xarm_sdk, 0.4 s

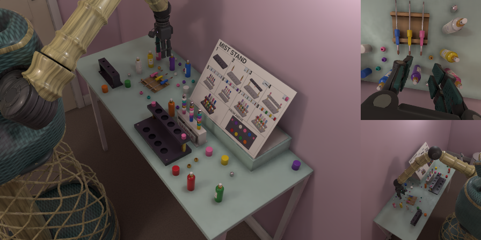R 768 170 909, -1 -1 -100, 9 100 -1, 46. Base. Camera 25 -1104 1901, 39 59 -71, 83 -55 0
arm.set_servo_cartesian([767.6, 170.4, 909.3, -179.4, -0.3, 174.7])
arm.set_gripper_position(350)
base.move(0.0, 0.0, 0.0)

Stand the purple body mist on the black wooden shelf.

arm.set_servo_cartesian([779.0, 167.8, 895.0, -179.7, -0.2, 174.0])
arm.set_gripper_position(364)
base.move(0.1, 0.0, 0.0)
